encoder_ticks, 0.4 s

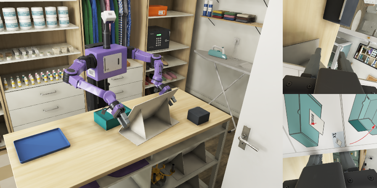R joints 92 57 75 79 -117 -36 -31, 736 -389 123, 82 -3 -57, 57 -2 82, 40. L joints 88 18 81 70 22 61 -33, 750 61 121, 82 -2 -58, 58 -2 82, 40. Torso joints 743. Base. Camera 1644 -1207 923, -62 65 -44, 71 71 4
3097,2699,2902,2950,716,1639,1692,40,3045,2251,2970,2842,2298,2747,1672,40,743,0,0,2048

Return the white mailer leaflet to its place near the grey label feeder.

3119,2703,2903,2964,742,1617,1685,40,3064,2251,2972,2851,2313,2762,1658,40,743,0,0,2048
